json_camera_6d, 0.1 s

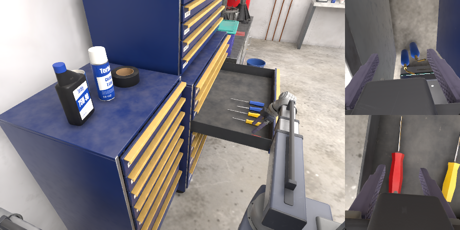R 451 67 1165, -38 59 72, 30 -66 69, 56. L -506 451 700, 0 79 61, 37 -57 74, 80. Camera 849, 0 -79 -61
{"right": {"position": [0.451, 0.067, 1.165], "rotation": [-0.878, -0.473, -0.074, 0.296, -0.659, 0.692], "gripper": 0.056}, "left": {"position": [-0.506, 0.451, 0.700], "rotation": [-0.929, -0.227, 0.293, 0.371, -0.565, 0.737], "gripper": 0.080}}

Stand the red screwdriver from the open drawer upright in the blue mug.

{"right": {"position": [0.447, 0.072, 1.165], "rotation": [-0.875, -0.484, -0.024, 0.304, -0.588, 0.749], "gripper": 0.056}, "left": {"position": [-0.506, 0.451, 0.700], "rotation": [-0.929, -0.227, 0.293, 0.371, -0.566, 0.736], "gripper": 0.080}}
